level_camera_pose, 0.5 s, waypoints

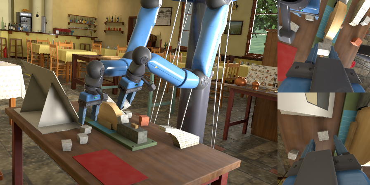R -192 360 1125, -11 99 8, 58 0 82, 64. L -40 273 1104, -25 92 29, 64 -7 77, 39. Base. Camera 1227, 2 20 98, 100 -8 0
R452590531489599508558500582064 L490568526475592529564493577039 B500500500

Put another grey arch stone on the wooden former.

R452592531 L488575536471589535575499566028
